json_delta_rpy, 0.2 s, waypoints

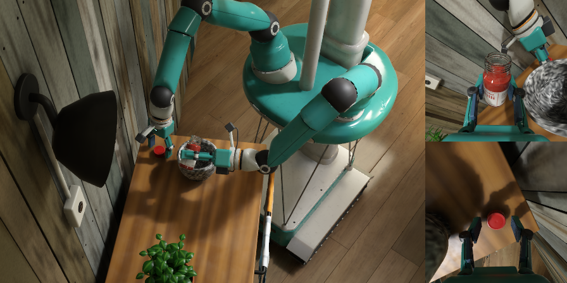R 579 -220 22, 15 -1 -99, 5 -100 1, 60. L 615 -61 168, 50 -87 -7, -53 -24 -81, 40. Camera 1320 646 1580, -45 -39 -80, -64 77 -1

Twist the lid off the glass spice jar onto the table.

{"right": {"position": {"x": -0.2, "y": 0.0, "z": 6.5}, "rotation": {"roll": 0.0, "pitch": -0.1, "yaw": 0.5}}, "left": {"position": {"x": 0.1, "y": 0.0, "z": -0.1}, "rotation": {"roll": 10.6, "pitch": -17.5, "yaw": -3.2}, "grip": 0.32}}
